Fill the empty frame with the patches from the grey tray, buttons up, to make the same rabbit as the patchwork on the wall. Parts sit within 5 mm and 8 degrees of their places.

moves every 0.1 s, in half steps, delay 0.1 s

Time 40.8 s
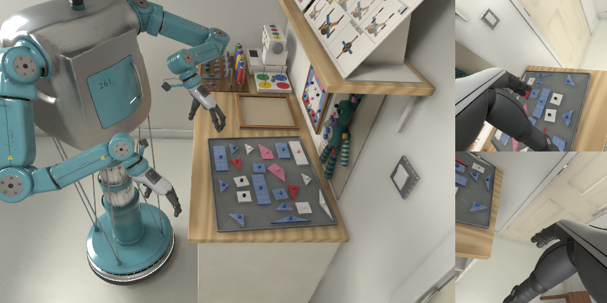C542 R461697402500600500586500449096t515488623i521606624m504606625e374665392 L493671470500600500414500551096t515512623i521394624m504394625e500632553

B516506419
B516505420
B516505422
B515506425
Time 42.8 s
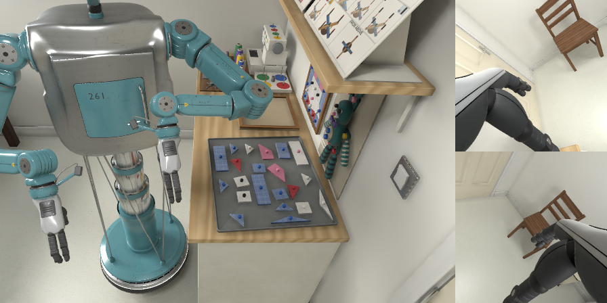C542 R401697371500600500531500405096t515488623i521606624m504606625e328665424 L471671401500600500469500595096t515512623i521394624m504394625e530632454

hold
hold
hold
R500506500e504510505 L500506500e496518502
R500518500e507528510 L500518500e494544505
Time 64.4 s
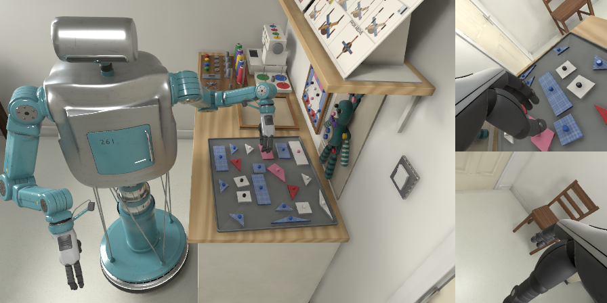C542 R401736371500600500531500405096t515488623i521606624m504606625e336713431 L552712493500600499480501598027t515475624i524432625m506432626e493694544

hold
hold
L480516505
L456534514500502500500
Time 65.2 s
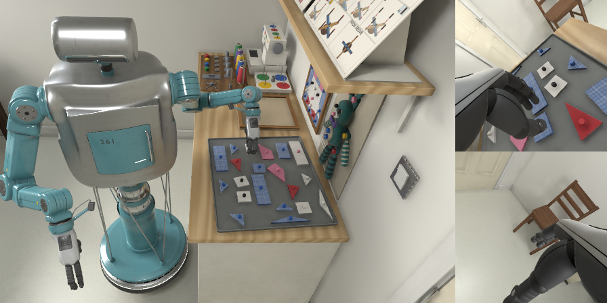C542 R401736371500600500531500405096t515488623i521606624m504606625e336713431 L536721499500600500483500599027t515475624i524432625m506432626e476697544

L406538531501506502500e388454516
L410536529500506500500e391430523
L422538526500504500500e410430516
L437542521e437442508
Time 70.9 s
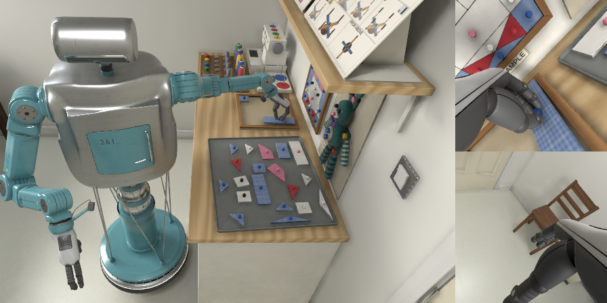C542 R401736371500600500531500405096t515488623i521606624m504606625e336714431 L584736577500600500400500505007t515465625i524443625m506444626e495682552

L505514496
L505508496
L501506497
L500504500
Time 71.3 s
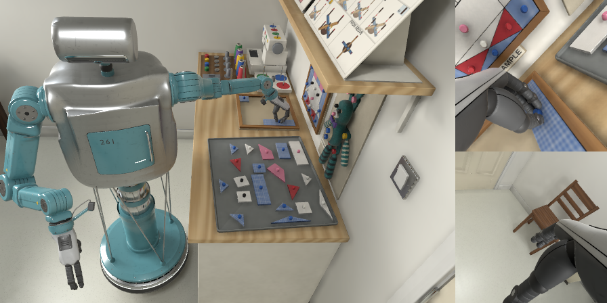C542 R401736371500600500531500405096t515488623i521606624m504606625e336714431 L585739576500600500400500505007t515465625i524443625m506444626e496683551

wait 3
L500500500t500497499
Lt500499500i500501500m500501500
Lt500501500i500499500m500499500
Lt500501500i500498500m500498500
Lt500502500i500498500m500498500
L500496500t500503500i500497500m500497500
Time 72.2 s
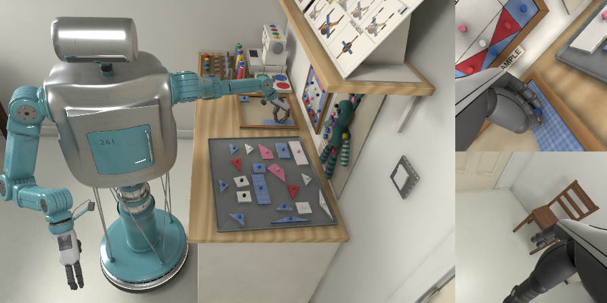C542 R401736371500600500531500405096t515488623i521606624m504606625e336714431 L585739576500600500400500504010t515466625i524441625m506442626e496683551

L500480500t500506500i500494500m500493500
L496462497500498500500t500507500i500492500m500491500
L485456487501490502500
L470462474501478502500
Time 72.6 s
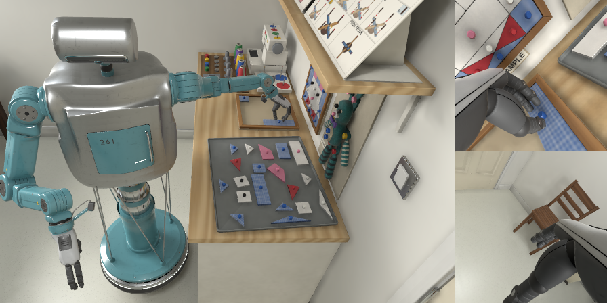C542 R401736371500600500531500405096t515488623i521606624m504606625e336714431 L584734576500600500400500503023t515473625i524434625m506435626e495682552

L447476454500462500500
L431486438498448501500e409536490
L423490430497440499500e417548475
L425492430499440498500e433550465
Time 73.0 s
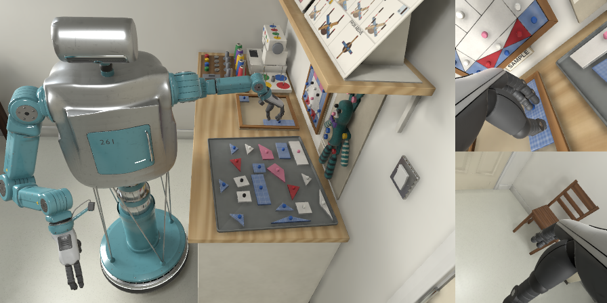C542 R401736371500600500531500405096t515488623i521606624m504606625e336714431 L572729566499600501404500473027t515474625i524432625m506432626e479685553

L425494430500440500500
L423496430498440501500
L422500429498440501500
L422502429498440501500e478538457
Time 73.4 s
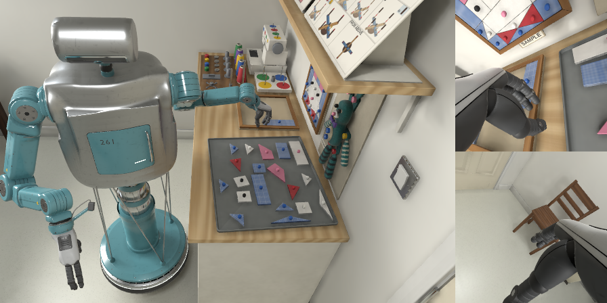C542 R401736371500600500531500405096t515488623i521606624m504606625e336714431 L556728551501600500424501435027t515474625i524432625m506432626e467695545

L422504429499440503500e489516481
L426506433499442503500e499500498
L443508450499456503500e506498504
L464506466499470503500e508500503
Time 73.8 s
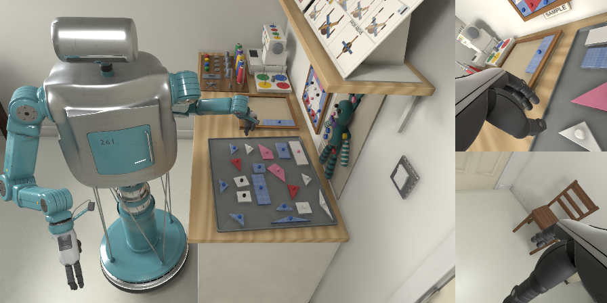C542 R401736371500600500531500405096t515488623i521606624m504606625e336714431 L540729537501600500457501410027t515474625i524432625m506432626e463700540

L476504474498480501500e516488515
L483502473497482499500e541428572
L475506476499480503500e566384602
L467510478500478504500e577384583
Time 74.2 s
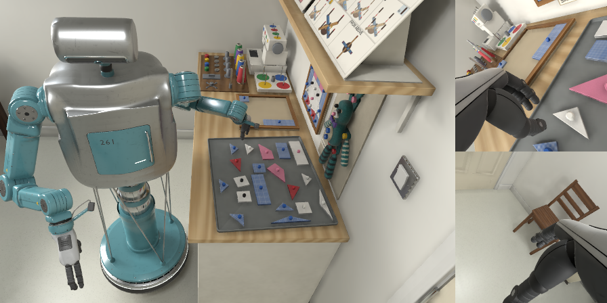C542 R401736371500600500531500405096t515488623i521606624m504606625e336714431 L535729531502600500472501404027t515474625i524432625m506432626e466694546

L461518470499472503500e587404554
L457526465499468503500e596424530
L466526474499476503500e570458509
L481520487499486503500e533488500
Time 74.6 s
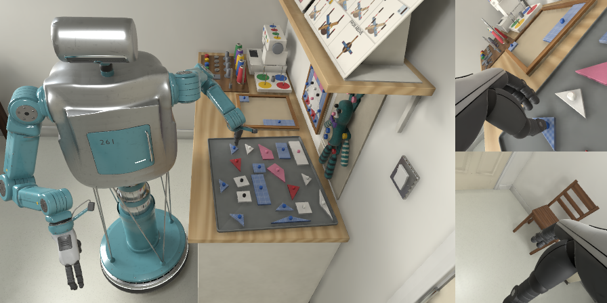C542 R401736371500600500531500405096t515488623i521606624m504606625e336713431 L526734525501600501493501400027t515474625i524432625m506432626e487672559

L493512494
hold
hold
hold
L501514497t500493500i500505500m500506500e495516494
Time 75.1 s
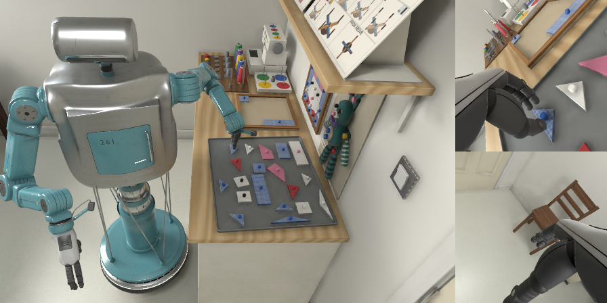C542 R401736371500600500531500405096t515488623i521606624m504606625e336714431 L525735524500600500495500400027t515474625i524432625m506432626e488672558

L501528497e482532491
R500500500 L499528498t500493500i500505500m500506500
L500516500t500494500i500506500m500506500
L500506500t500495500i500505500m500506500
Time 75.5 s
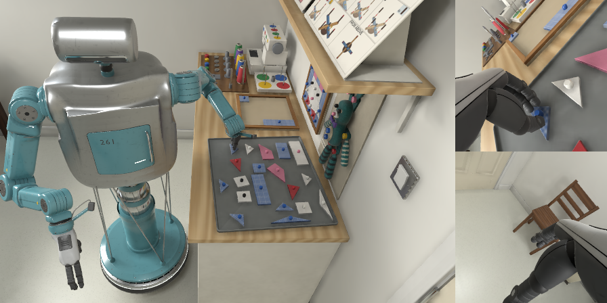C542 R401736371500600500531500405096t515488623i521606624m504606625e336714431 L525740524500600500495500400016t515468625i524437626m506438626e486677557

L500502500t500494500i500506500m500506500
Lt500499500i500506500m500501500
Lt500497499i499502500m500502499
Lt501493498i499502499m500504498
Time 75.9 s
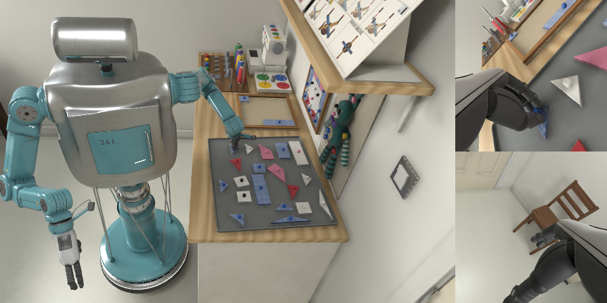C542 R401736371500600500531500405096t515488623i521606624m504606625e336714431 L525740524500600500495500400007t515465625i525442626m506442626e486677557

hold
Lt501494498m500503498
L500500500
L500490500
L501476502e510480506
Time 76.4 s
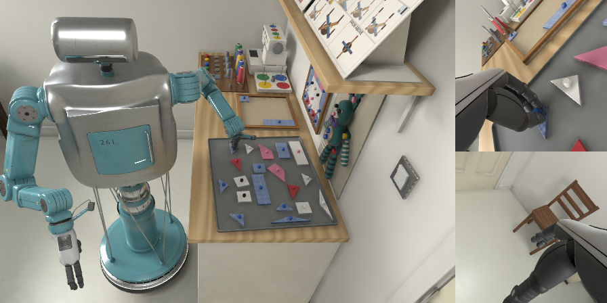C542 R401736371500600500531500405096t515488623i521606624m504606625e336714431 L525740524500600500495500400007t515464625i524442626m506443626e486677557

L505462506e512468512
L514456511500504500500e511460515
L533464527500510500500e493468514
L552476544500518500500e477480511
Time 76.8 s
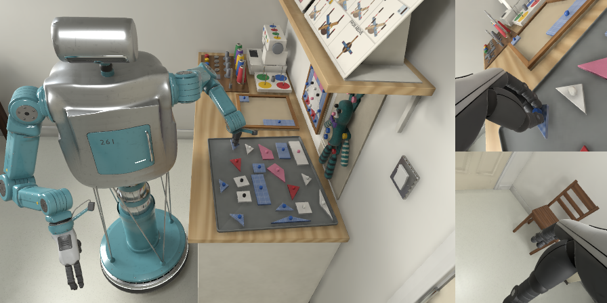C542 R401736371500600500531500405096t515488623i521606624m504606625e336713431 L527733525500600500494500400007t515464625i524442626m506443625e488671559

L571488561500524500500e469490508
L586492574500528500500e472500502
L596494581500532500500t500495499i499503499m500503499e471520496
L597496583501532497500t500494498e479538488
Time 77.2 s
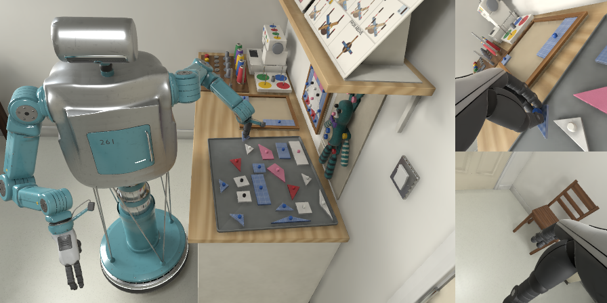C542 R401736371500600500531500405096t515488623i521606624m504606625e336713431 L541730537499600500478500402007t515464625i524442626m506443625e483669560

L596498581501532497500e491552480
L594500582501532497500e505558473
L594500582501532497500m500504499e519558469
L594502582501532497500e537554465
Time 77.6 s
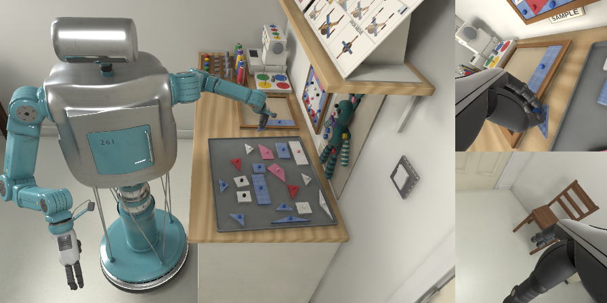C542 R401736371500600500531500405096t515488623i521606624m504606625e336714431 L561729554499600500457499410007t515464624i524442626m506442626e481678557

L596504581501532497500e552528475
L596504581502532499500e566494489
L596504581502532499500e576470497
L594504577501530497500
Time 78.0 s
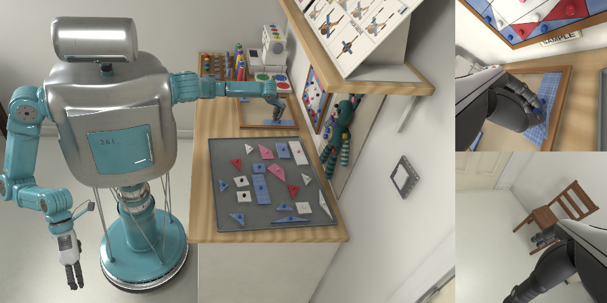C542 R401736371500600500531500405096t515488623i521606624m504606625e336713431 L580730571499600499437499422007t515464624i524442626m506443626e492683552

L583506567501526497500
L565508553501522497500
L543516535501514497500
L524520518501508497500
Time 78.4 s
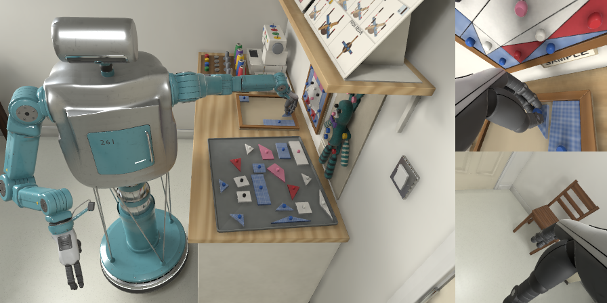C542 R401736371500600500531500405096t515488623i521606624m504606625e336714431 L597731585499600499423499436007t515464624i524442626m506443626e509676549

L509514505
L503506501502500499500
hold
L500500500
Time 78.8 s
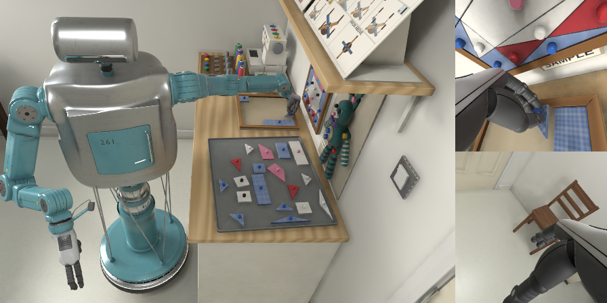C542 R401736371500600500531500405096t515488623i521606624m504606625e336714431 L600734588500600500421500438007t515464624i524442626m506443626e514675547

hold
hold
hold
L499510498500504500500
L496520497500506500500
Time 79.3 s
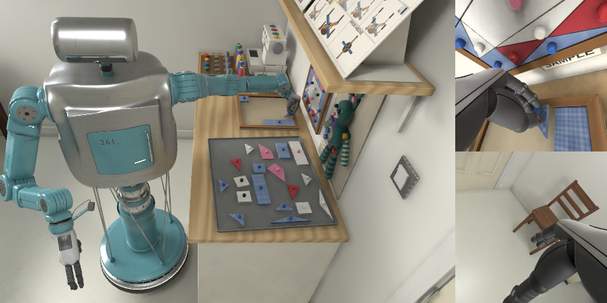C542 R401736371500600500531500405096t515488623i521606624m504606625e336714431 L600734587500600500421500439007t515464624i524442626m506443626e514675547

L497524499
L500520500
L504512498
L505508496
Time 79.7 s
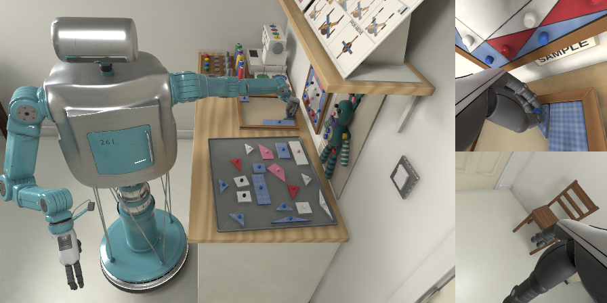C542 R401736371500600500531500405096t515488623i521606624m504606625e336714431 L600738587500600500420500440007t515464624i524442626m506443626e514677546

L503504496
L500504500
L500504500
hold
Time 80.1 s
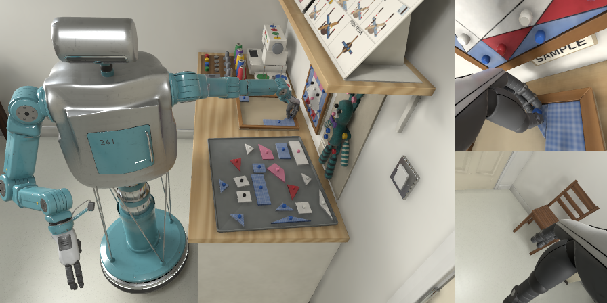C542 R401736371500600500531500405096t515488623i521606624m504606625e336714431 L600739587500600500420500440007t515464624i524442626m506443626e515677545

hold
L500500500t500496499i500502499m500502499
L500498500t500499500i500501500m500501500
Lt500501500i500499500m500499500
Lt500501500i500498500m500499500
Lt500502500i500498500m500498500
L500496500t500502500i500497500m500497500
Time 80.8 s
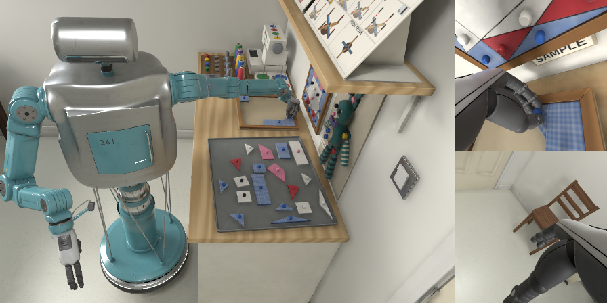C542 R401736371500600500531500405096t515488623i521606624m504606625e336714431 L600739587500600500420500440009t515466625i524442626m506442626e515677545

L500480500t500505500i500493500m500493500
L498464496t500508500i500491500m500491500
L491460480
L479466459i500497500m500496500
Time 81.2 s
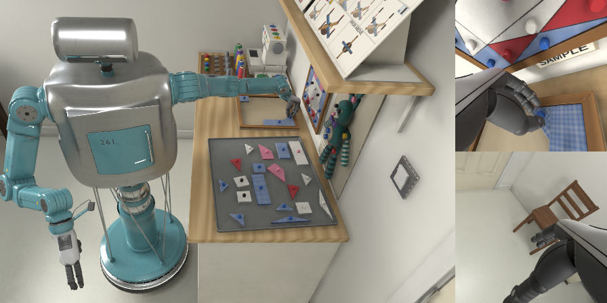C542 R401736371500600500531500405096t515488623i521606624m504606625e336714431 L600735587500600500420500440020t515470625i524435626m506435626e513676547

L462476429
L450484404m500500499
L444490391
L443494390498502501500
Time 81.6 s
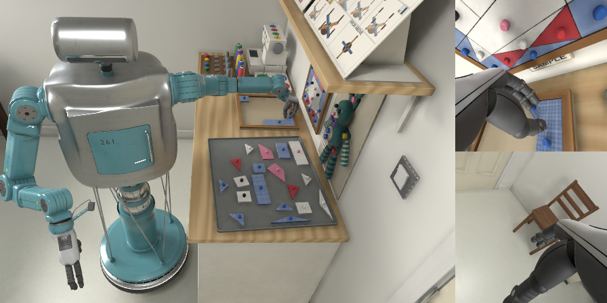C542 R401736371500600500531500405096t515488623i521606624m504606625e336714431 L592729570501600501420501440028t515475625i524432626m506432626e497681552

L444496391
L444498391
L444500391
L444502391499502503500
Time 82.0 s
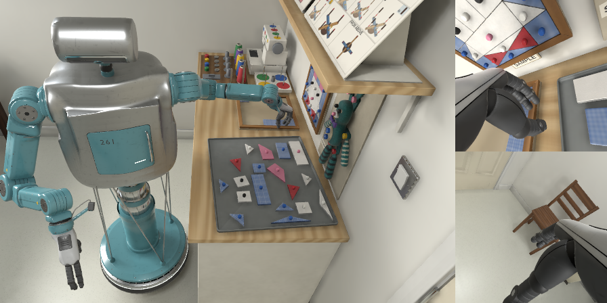C542 R401736371500600500531500405096t515488623i521606624m504606625e336714431 L580728548501600501419501441028t515475625i524432626m506432625e488687551

L446504391e485522487
L446504391e492524484
L443506390e499528479
L443508390e505532473
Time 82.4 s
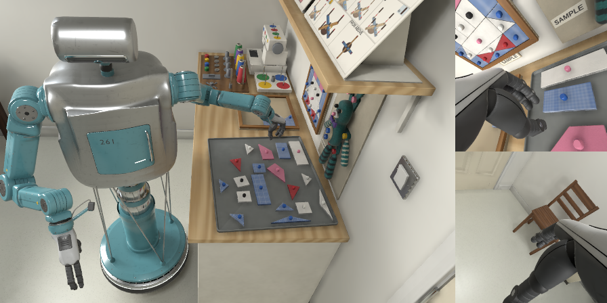C542 R401736371500600500531500405096t515488623i521606624m504606625e336713431 L570728528501600501419501441028t515475625i524432626m506432625e485691549

L444510391e512534470
L448512394e519534465
L455520409e517532465
L463524427498502501500
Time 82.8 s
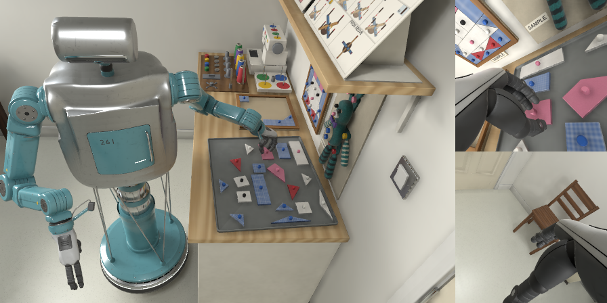C542 R401736371500600500531500405096t515488623i521606624m504606625e336713431 L556731502500600500419501441028t515475625i524432626m506432625e488699540

L476526454
L489520477
L496512491
hold
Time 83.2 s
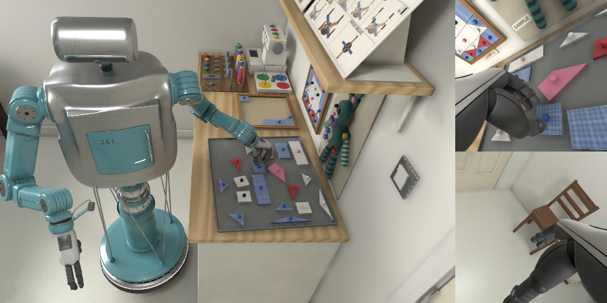C542 R401736371500600500531500405096t515488623i521606624m504606625e336713431 L552735494500600500419500442028t515475625i524432626m506432625e488702537

hold
hold
L501516502t501493500i500506500m500505500
L499528503
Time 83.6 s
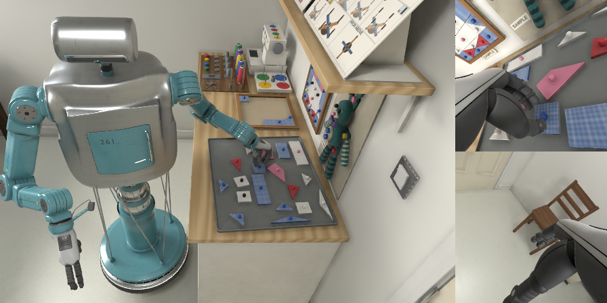C542 R401736371500600500531500405096t515488623i521606624m504606625e336713431 L552737494500600500419500442026t515474625i524433626m506433625e488702537

L499526503i500506500m500505500
L498516501t500494500i500506500m500505500
L500508500t500495500i500506500m500505500
Lt500495500i500506500m500505500
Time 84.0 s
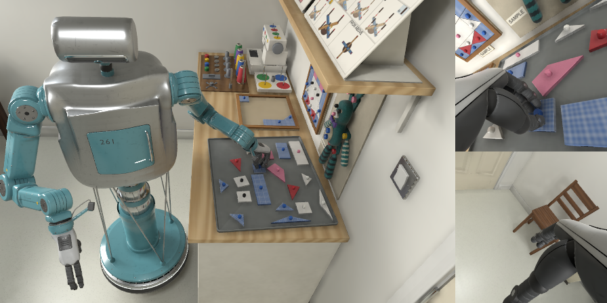C542 R401736371500600500531500405096t515488623i521606624m504606625e336713431 L552740494500600500419500442012t515467625i524440626m506439625e486702537

Lt500499499i500507499m500505500
Li499502499m500505500
Lm500505500
Lt500493498i499503499m500500499
Lt500491498i499504499
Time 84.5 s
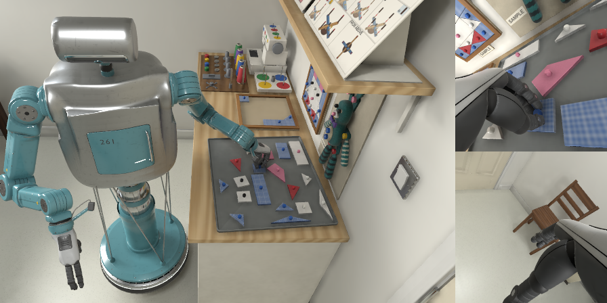C542 R401736371500600500531500405096t515488623i521606624m504606625e336713431 L552740494500600500419500442008t515467625i524444625m506445626e486703537

L500500500t500492498
L500490500t501494499m500501499
L501476502
L505462506
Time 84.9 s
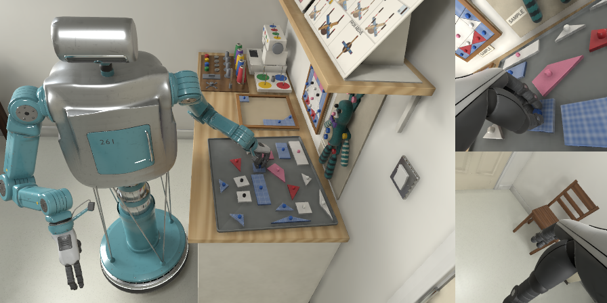C542 R401736371500600500531500405096t515488623i521606624m504606625e336713431 L552740494500600500419500442007t514465624i524444626m506443625e486702537

L510456515e517486512
L520464537
L532476562
L539486592
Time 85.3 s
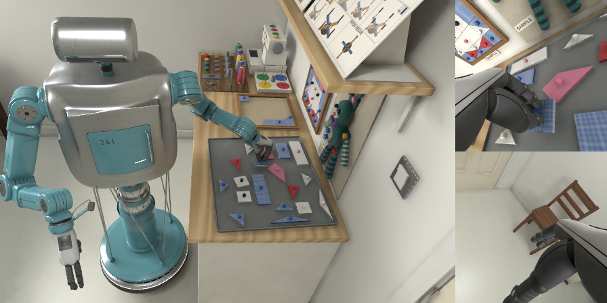C542 R401736371500600500531500405096t515488623i521606624m504606625e336714431 L554732498500600500419500442007t515465625i524444626m507443625e489700539

L540492612502502499500
L531494622e459456544
L522496627500502500500t501494499e453454542
L507498627t501493498i499505499m500502499e446458535
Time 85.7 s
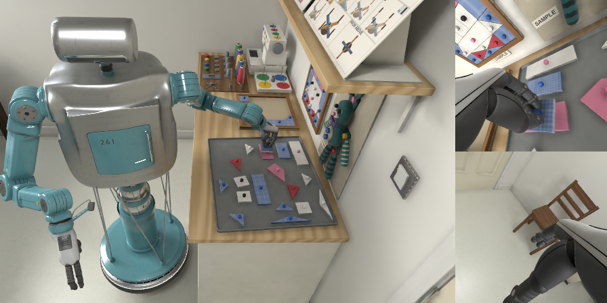C542 R401736371500600500531500405096t515488623i521606624m504606625e336714431 L562730520500600500418500443007t515465625i524444626m507443625e482692548

L492500628e442460527
L475500625502502499500e435468517
L463500622e427480506
L449502617e426470506
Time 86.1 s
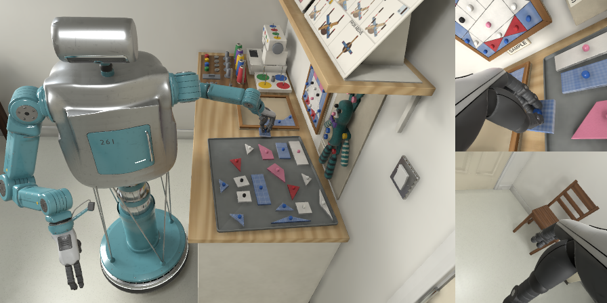C542 R401736371500600500531500405096t515488623i521606624m504606625e336713431 L561729547499600500417499444007t515465625i524444626m507443625e470684554

L439506611e432434521
L442508592e441416526
L449508570499502498500e456436514
L467514542e473468504
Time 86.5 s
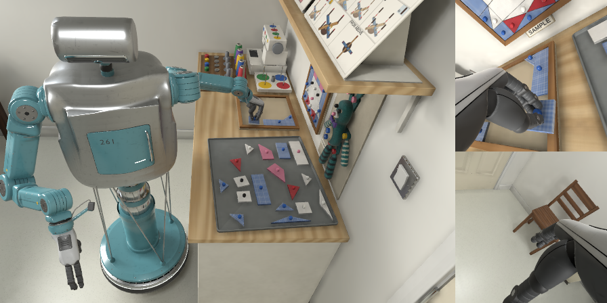C542 R401736371500600500531500405096t515488623i521606624m504606625e336713431 L549730569499600500417500444007t515465625i524444626m507443625e457672557

L481520520500500500500e491492500
L493514508
hold
hold
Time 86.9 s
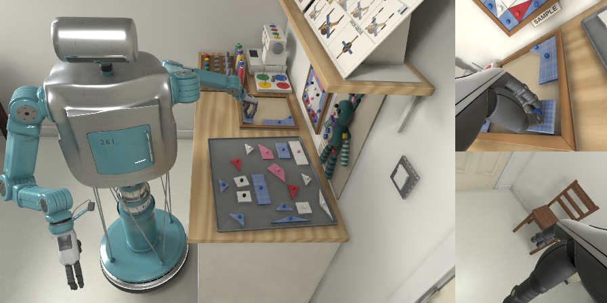C542 R401736371500600500531500405096t515488623i521606624m504606625e336714431 L544733576500600500417500445007t515465625i524444626m507443625e453668557

hold
L502508499499490498500e504508498
L502518499499484498500t502494498e506508499
L499522498499488498500e509506500
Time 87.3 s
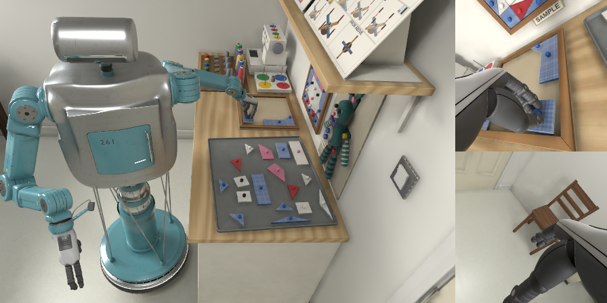C542 R401736371500600500531500405096t515488623i521606624m504606625e336714431 L545735575501600500419500441007t515465625i524444626m507443625e453669557

L499522498e505500502
L498518496e503500501
L496510497e500500500
L496506497e503498501
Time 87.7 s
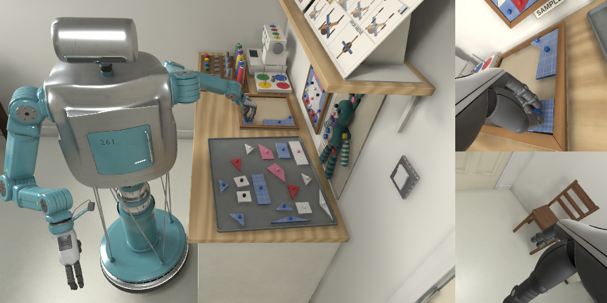C542 R401736371500600500531500405096t515488623i521606624m504606625e336714431 L544739575501600500421501438007t515465624i524444626m507443625e454669557

L497506499
hold
hold
hold
L499502498t502495499i500504498
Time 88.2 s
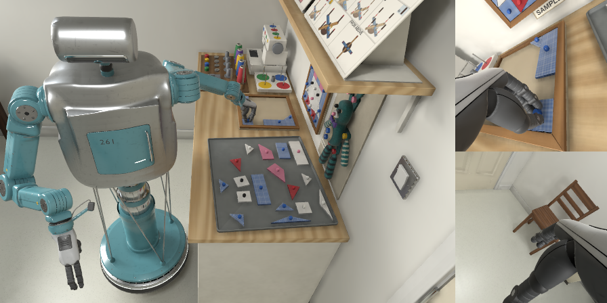C542 R401736371500600500531500405096t515488623i521606624m504606625e336713431 L544739575502600500421501438007t515465624i524444626m507443625e454669558

Lt501498500i500501500m500501500
Lt500501500i500499500m500499500
Lt500501500i499498500m500498500
Lt500502500i499498500m500498500
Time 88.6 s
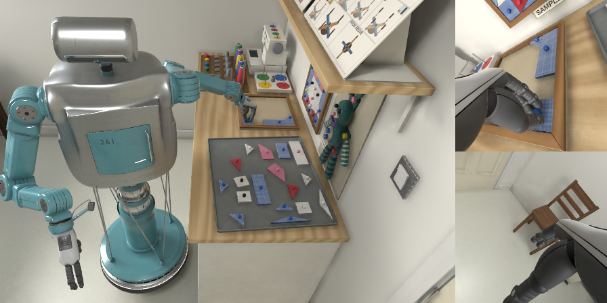C542 R401736371500600500531500405096t515488623i521606624m504606625e336713431 L544739575501600500421501438008t515466625i524443626m507442625e454669558

L500498500t500503500i500497500m500497500
L500480500t500506500i500493500m500494500e496496500
L501462497500502500500t500508500i500488499m500490500e492500497
L507460477501512502500t500506500i500491499m500493500e490498498
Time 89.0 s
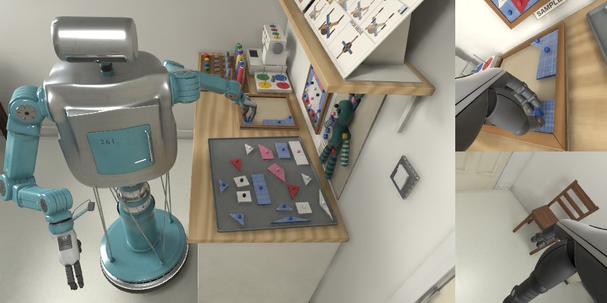C542 R401736371500600500531500405096t515488623i521606624m504606625e336713431 L544736575501600500421501438018t515470625i524438626m507437625e454669558

L510468451502526504500t500503500i500496500m500497500e497500499
L519476418501544502500e501496502
L526486391500560500500i500501500e508500503
L528490376500568500500e519498507
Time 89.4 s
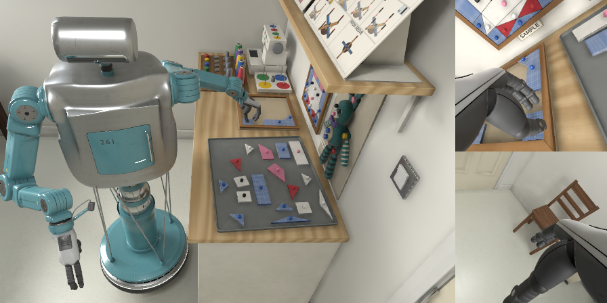C542 R401736371500600500531500405096t515488623i521606624m504606625e336713431 L548730559500600501406500465028t515474625i524432626m507432625e453669557

L527494374498568501500e529508506
L527494374498568501500e535530499
L527496374498568501500e541558487
L527494374500568500500e551572478
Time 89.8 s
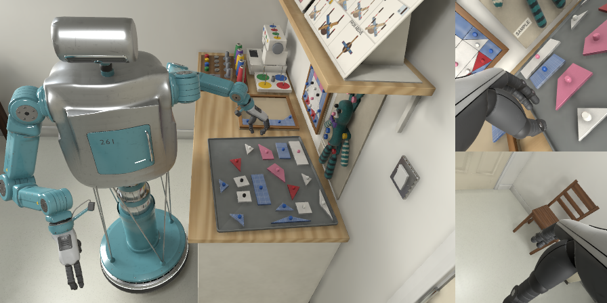C542 R401736371500600500531500405096t515488623i521606624m504606625e336714431 L553729532499600500401499514027t515474625i524432625m507432625e461675557

L528496376500568500500e568552485
L528498376499568498500
L527500374498568501500e594518493
L527500374498568501500e603526480
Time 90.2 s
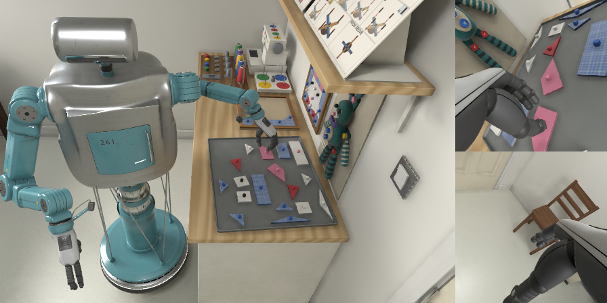C542 R401736371500600500531500405096t515488623i521606624m504606625e336714431 L558728509500600501416500554027t515474625i524432625m507432625e472681555

L528500376500568500500e610518475
L528502376500568500500
L528502376498568501500
L528504376498568501500
